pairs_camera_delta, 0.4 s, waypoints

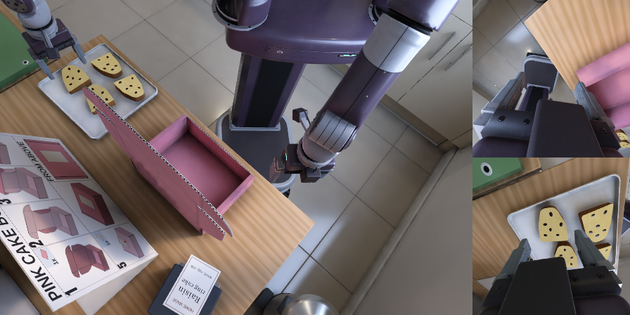R -473 -255 828, -10 40 91, 77 -55 33, 84. L 138 42 706, -11 40 91, -99 0 -12, 94. Base. Camera 782, 11 -40 -91

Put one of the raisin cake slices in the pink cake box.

R: position x=-4 y=+24 z=+57 rotation rx=+0.1 ry=-0.2 rz=+0.0 | L: position x=+0 y=+0 z=+0 | base forward=+0 left=+0 turn_left=+0.0
